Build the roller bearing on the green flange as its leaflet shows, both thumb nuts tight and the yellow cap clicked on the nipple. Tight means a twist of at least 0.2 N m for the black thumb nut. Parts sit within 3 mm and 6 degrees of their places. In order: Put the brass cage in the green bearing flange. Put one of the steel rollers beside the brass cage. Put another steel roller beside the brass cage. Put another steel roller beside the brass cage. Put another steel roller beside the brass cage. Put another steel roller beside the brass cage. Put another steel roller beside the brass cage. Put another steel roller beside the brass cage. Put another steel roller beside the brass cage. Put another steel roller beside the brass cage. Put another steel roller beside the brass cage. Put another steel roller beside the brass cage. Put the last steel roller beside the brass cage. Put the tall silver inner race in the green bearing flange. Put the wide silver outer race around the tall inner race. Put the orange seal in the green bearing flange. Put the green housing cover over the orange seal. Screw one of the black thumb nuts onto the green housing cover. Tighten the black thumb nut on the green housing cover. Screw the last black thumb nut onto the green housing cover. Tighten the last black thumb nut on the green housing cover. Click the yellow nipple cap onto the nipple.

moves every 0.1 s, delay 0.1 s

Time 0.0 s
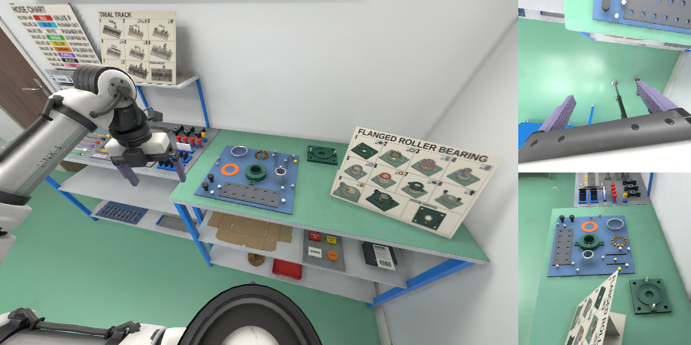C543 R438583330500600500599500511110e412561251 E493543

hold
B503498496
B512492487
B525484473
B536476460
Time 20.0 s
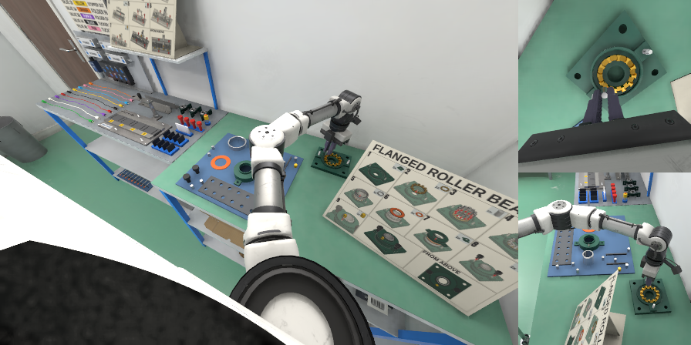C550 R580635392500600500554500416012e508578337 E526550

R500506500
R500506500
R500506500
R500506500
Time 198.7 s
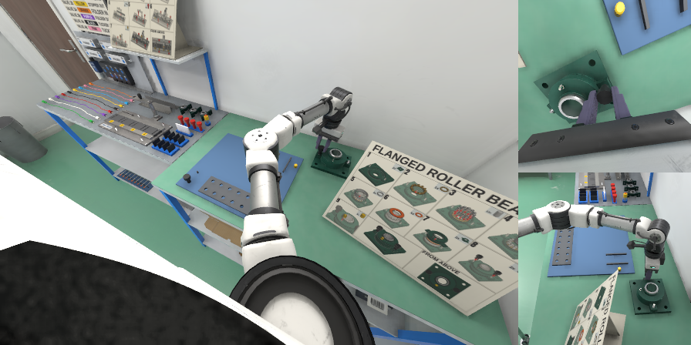C550 R573633396500600500422500563026e505579337 E526550

hold
hold
R500500500
R500500500500496500500
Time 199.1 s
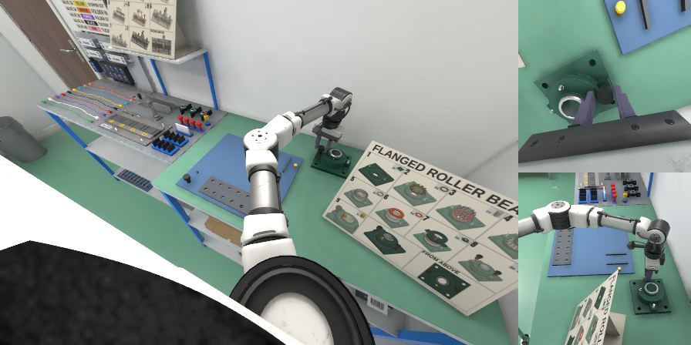C550 R574633396500600500422500562035e504580337 E526550

R500500500500477500500e498498499
R500500500500456500500
R500500500500445500500
R500500500500443500500e500502500
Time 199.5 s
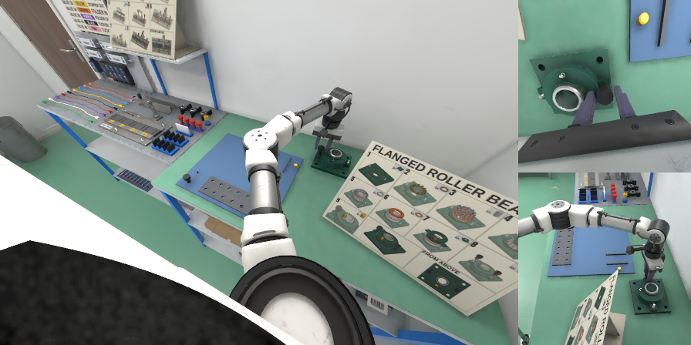C550 R574633396500600500400500506035e504580337 E526550

R500500500500443500500
R500499500500443500500e498498499
R500500500500443500500
R500500500500442500500
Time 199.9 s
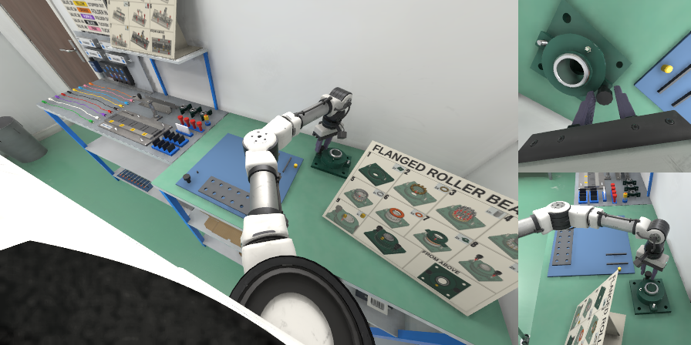C550 R573633396500600500420500440035e504580337 E526550

R500501500500442500500e500503500
R500499500500443500500
R500499500500443500500e500500500
R500499500500443500500
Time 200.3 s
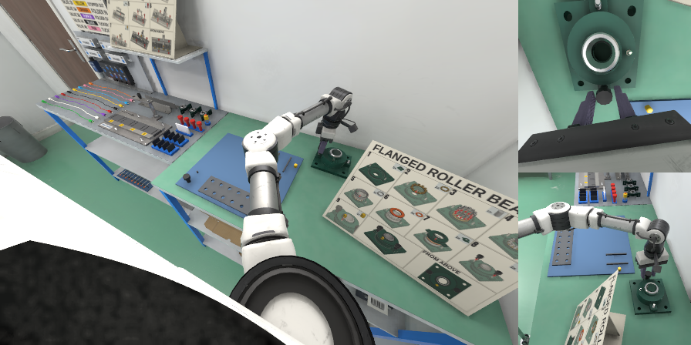C550 R574633396500600500500500400035e504581337 E526550

R500500500500443500500e500500500
R500501500499443500500
R500500500499442500500e501499500
R500500500500442500500
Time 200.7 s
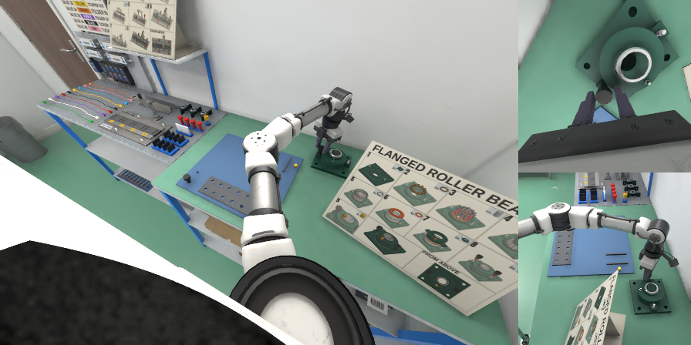C550 R574633396500600500573500432035e505581337 E526550

R500500500500443500500
R500500500500443500500e500501500
R500500500500443500500
R500500500500443500500
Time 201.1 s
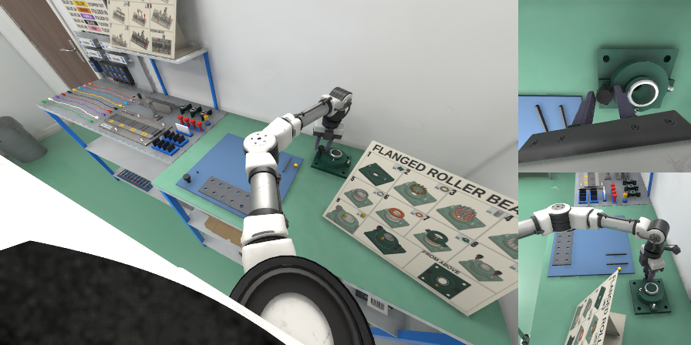C550 R573633396500600500600500506035e504582337 E526550

R500500500500442500500e501503500
R500500500500442500500
R500500500500443500500e499501499
R500500500500443499500
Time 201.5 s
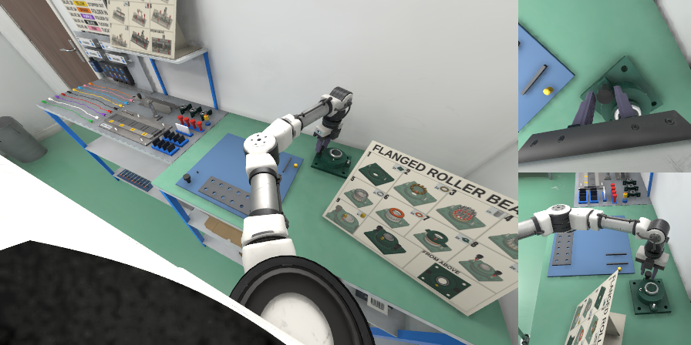C550 R573633396500600500564500577035e505583337 E526550

R500499500500443500500
R500500500500443500500e501503500
R501501500500442500500
R500500500500446500500e500500500
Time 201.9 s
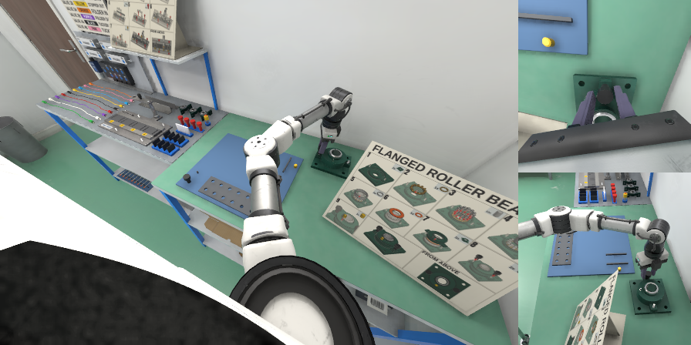C550 R574633396500600500487500599035e505585337 E526550

R500500499500465500500
hold
R500500500
R500500500500500499484
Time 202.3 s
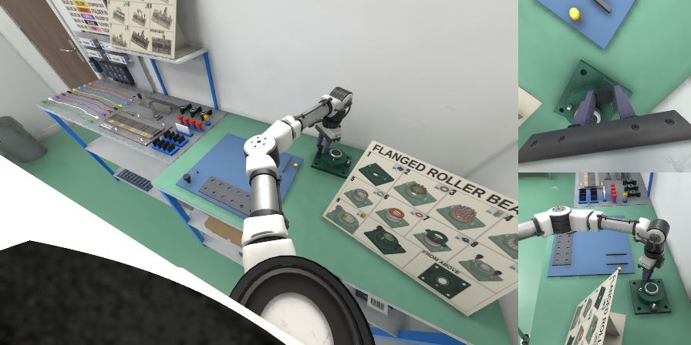C550 R573633396500600500467500594035e505584337 E526550

hold
R500500500
hold
hold
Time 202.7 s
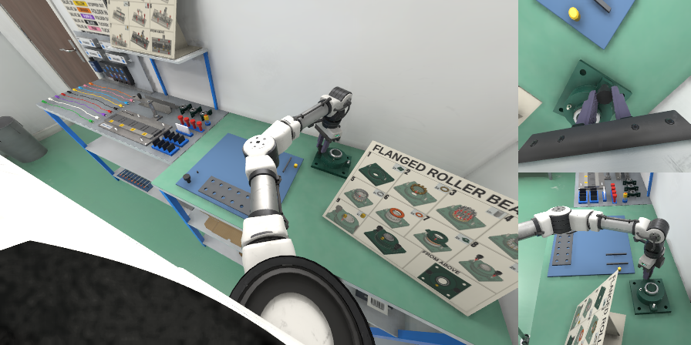C550 R573633396500600500467500594026e505585337 E526550

hold
R500500499499504500500
R501500499500523500504
R501500499500544501500
R501500499500555501500e501497500
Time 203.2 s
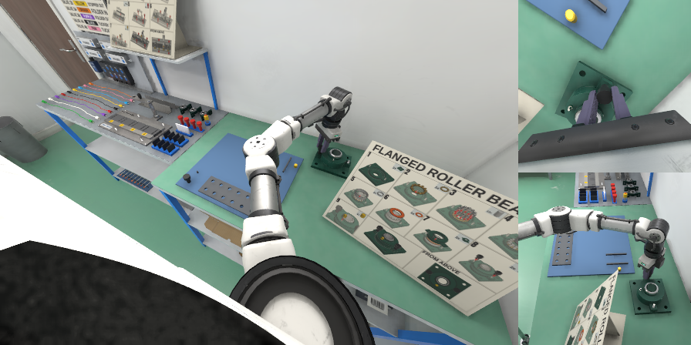C550 R573633396500600500496500600026e505585337 E526550

R500500499500558500500
R500500499500558500500e500496501
R501500499500558500500
R501500499500558500500e499495500
